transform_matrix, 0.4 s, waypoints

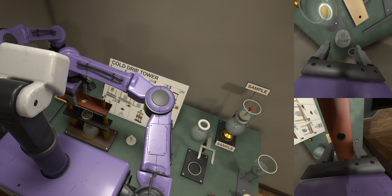R 362 166 997, 0 0 -100, -100 -1 0, 57. L 590 425 854, 0 0 -100, -71 70 0, 76. Base. Camera -60 -224 1729, 59 14 -79, 37 -92 11
right matrix: 0.006 -1.000 0.000 0.362 -1.000 -0.006 0.000 0.166 0.000 0.000 -1.000 0.997; gripper: 0.057
left matrix: -0.704 -0.711 -0.004 0.590 -0.711 0.704 0.000 0.425 0.003 0.003 -1.000 0.854; gripper: 0.076
base: 0.000 0.000 0.000

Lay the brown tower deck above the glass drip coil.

right matrix: 0.007 -1.000 0.000 0.362 -1.000 -0.007 0.002 0.166 -0.002 0.000 -1.000 0.930; gripper: 0.046
